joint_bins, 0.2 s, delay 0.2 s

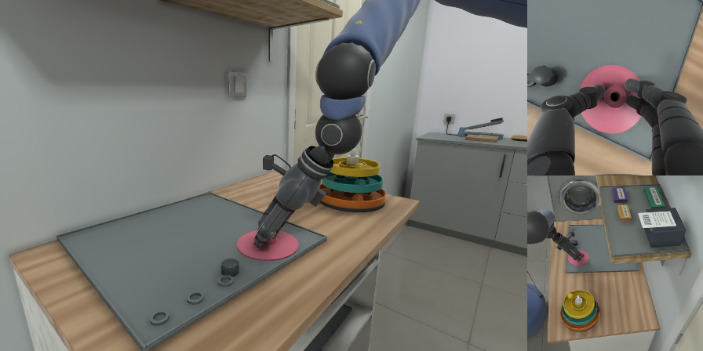R joints 119 15 -122 135 -55 -30 -101, 619 40 881, 51 20 -84, 54 -83 12, 33, tips 0 -28 177, 15 25 178, -15 29 178. Torso joints 594. Base. Camera 149 389 1167, 78 -57 -27, -59 -81 0

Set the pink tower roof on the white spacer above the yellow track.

128 128 128 128 128 128 128 20 128 130 127 128 126 127 128 126 127 128 128 128 128
